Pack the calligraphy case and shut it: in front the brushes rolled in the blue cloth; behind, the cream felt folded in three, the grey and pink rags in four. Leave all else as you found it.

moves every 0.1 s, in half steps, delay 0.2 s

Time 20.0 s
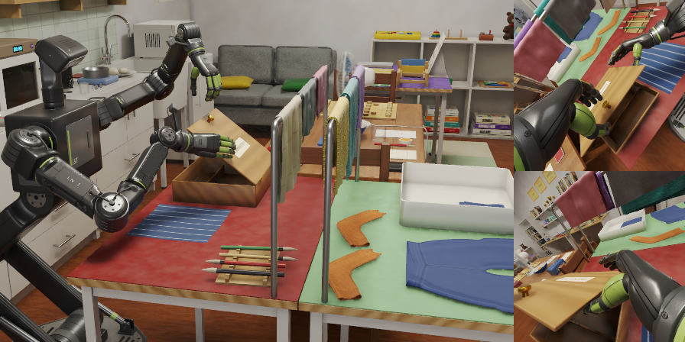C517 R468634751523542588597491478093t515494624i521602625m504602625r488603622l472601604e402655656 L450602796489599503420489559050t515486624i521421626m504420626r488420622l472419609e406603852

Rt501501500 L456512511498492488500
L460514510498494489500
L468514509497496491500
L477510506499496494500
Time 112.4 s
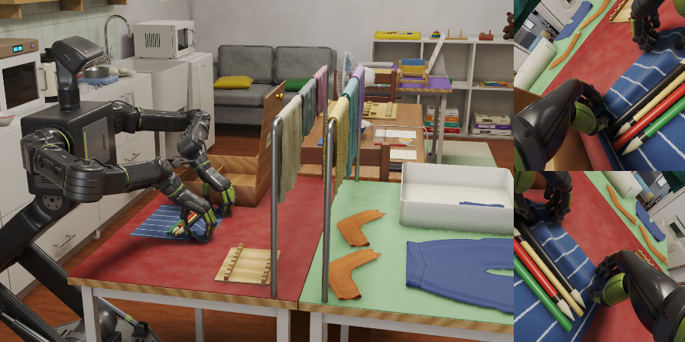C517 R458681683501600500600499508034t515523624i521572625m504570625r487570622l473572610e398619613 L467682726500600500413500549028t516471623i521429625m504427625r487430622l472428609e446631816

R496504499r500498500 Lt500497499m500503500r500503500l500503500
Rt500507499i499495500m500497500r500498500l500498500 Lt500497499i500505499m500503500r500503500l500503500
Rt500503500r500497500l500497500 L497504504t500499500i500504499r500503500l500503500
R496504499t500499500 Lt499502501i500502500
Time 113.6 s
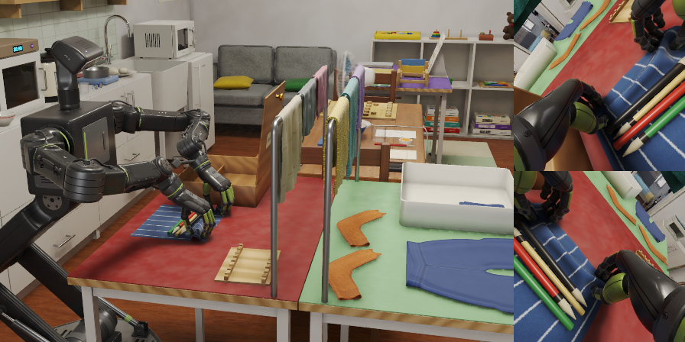C517 R458681683501600500600499508022t515530624i521568625m504566625r487561622l473564610e398619613 L467682727500600500413500549022t515470624i521433625m504433625r487437622l473436610e446631816

Rt501508498m500497499l500499500 Lt500492498r500501500
R496504499t500507498i500494498m500497499r500498500l500498500 L498502502r500501500
R496502499t500504499i499496499 Li500503500m500501500r500501500
Lm500501500r500502500l500501500
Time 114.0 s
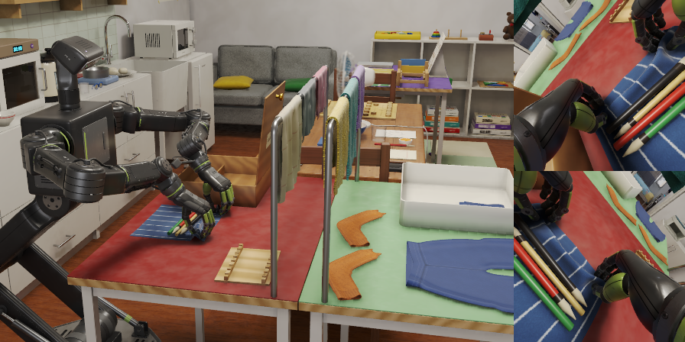C517 R458681683500600500600500508009t516539622i521562624m504563624r487560622l473562610e398619613 L467682726500600500413500549012t516463622i521437624m504435624r487438622l473437609e446631816

Rm500499500l500499500 Lt500499500i500503499m500502500
Rt500501500i500498500r500499500 Lt500498500l500502500
Rm500499501l500499500 Lr500501500
Ri500498500l500499500 Lm500501500
Rt500501500i500498500m500498500r500499500l499498500 Lt500499500i499501500r500501500
Rt500506498i500495499m500497499r500498500 Lt501495499i499504500m500502500l500501500
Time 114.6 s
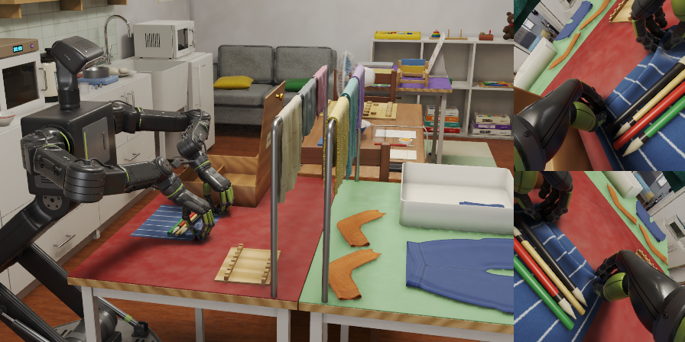C517 R458681683500600500600500508005t516540622i521559624m504560624r488558622l473560610e398619613 L467683727500600500413500549007t516461622i521440624m504438624r487441622l473439609e446631816

Rt502515494i500491497m500495498 Lt502486495i499509498m500504499r500501500
Rt502518492i499489496m500494498l500499500 Lt502482492i500511496m500506498r500501500l500501500
Rr500499500l500499500 Lt501485493i500510497m500506498r500503500l500502500
R498498500t502516492i499489496m500497499r500499500l500498500 L498498502m500504499l500502500
Ri500488496m500497499r500498500 Ll500502500
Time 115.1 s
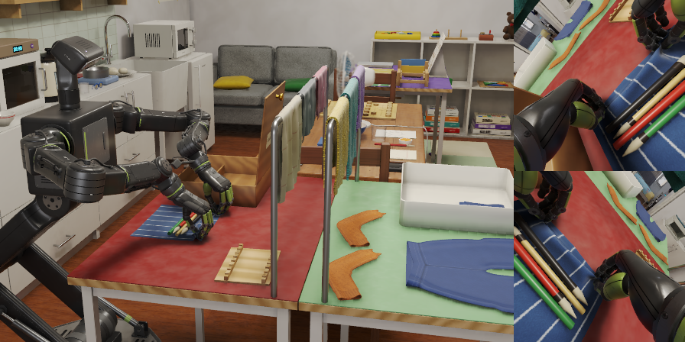C517 R458681683500600500600500508000t516545621i521558624m504555623r488556622l472559610e398619613 L467683727500600500413500549000t516451619i521444623m504444622r487442622l473440609e446631816

Rl500498500 L500498500t502489495i499511496m500503500r500502500l500502500
Rt502516493 Lt502488495r500502500l500502500
Ri499487496m500497500r500499500 Li499512496l500502500
Rt502516492l500499500 Lt502487494m500503499r500502500l500502500
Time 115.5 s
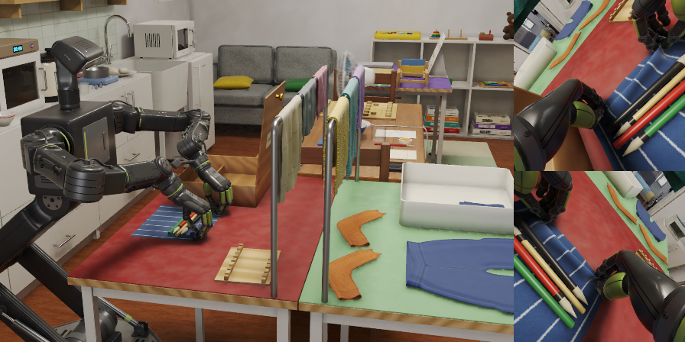C517 R458681683500600500600500508000t516546621i522558624m504554623r488554622l472556610e398619613 L467682727500600500413500549000t515451619i521444624m504446623r487445622l473443609e446631816

Rt502517492i498486495m501496499r500498500l500498500 Li499513495r500502500l500502500
Rt503518492r500498500 Lt503486494i499513495m500504499l500502500
Rm501496499
Ri499485494m500495498 Lt503486493r500501500
R498498500r500499500l500499500 L498498500t503485493i499514495m501504499r500502500l500501500
R498494500t503518491 L498494502
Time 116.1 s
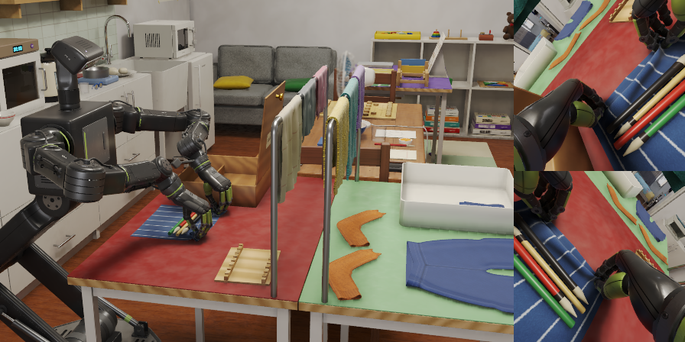C517 R458681683500600500600500508000t515546621i521558625m504554624r488552622l472554610e398619613 L467682727500600500413500549000t515450620i521444625m504447623r487448622l472446610e446631816

R496490501 L496488501i499515494l500501500
R494482501 L494482501t503485492i498516494m500505498r500501500l500502500
R494478501 L492478501t503484492
R496480501 L494480501r500501500
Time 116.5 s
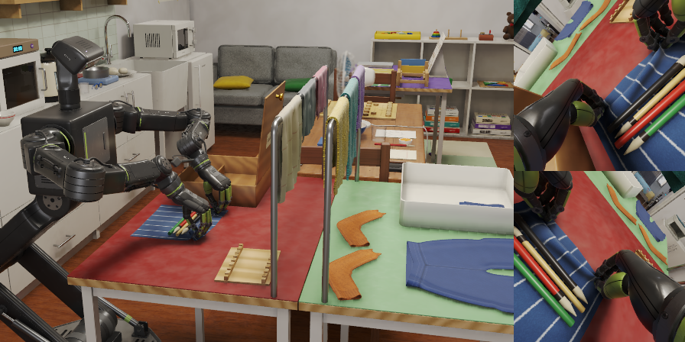C517 R457679683500600500600500508000t515547621i521558625m504554624r488551622l472553610e398618613 L467680727500600500413500549000t515450620i521444626m504448624r487450622l472448610e446630816

R496488501 Li500517493
L498496502m501505498r500499500l500499500
hold
Lt503486493i499515494m501504498
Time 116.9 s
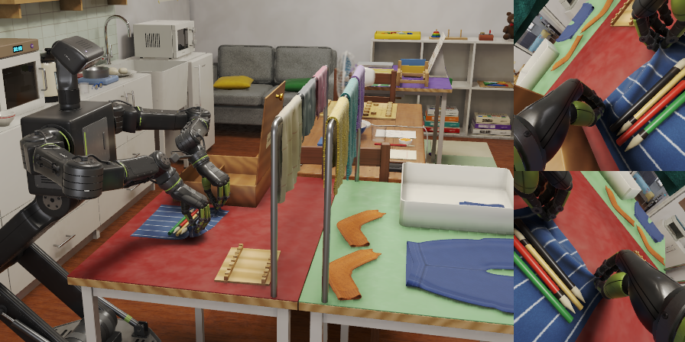C517 R457677683500600500600500508000t515547621i521558625m504554624r488551622l472553610e397617613 L466678727500600500413500549000t515450621i522445626m504448624r487450622l472448610e447629816

Lt501494497i499510496m500502499
L498498498500494500500t501497498i499507498m500500499r500499500l500498500
L499500496500482502500t500509501i500498500m499492501r500491500l498491501
L499500496500478502500t499523503i500486501m500487501r500486500l499485500
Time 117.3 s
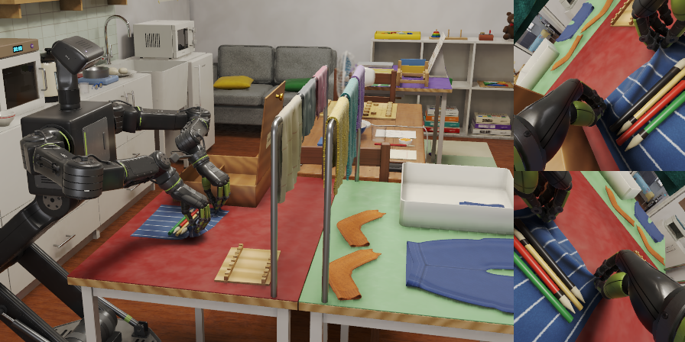C517 R457677683500600500600500508000t515547621i521558625m504554624r488551622l472553610e397617613 L466678727500600500412500548000t515451621i522445626m504448624r487449622l472447610e447629816

Lt499527502i500482500m500483501r500484500l500485500
L498500500502496500500t499521502i499485500m500486501l501490499
L498506500t500510500m500492500r500491500l501492499
L500512500i499498500
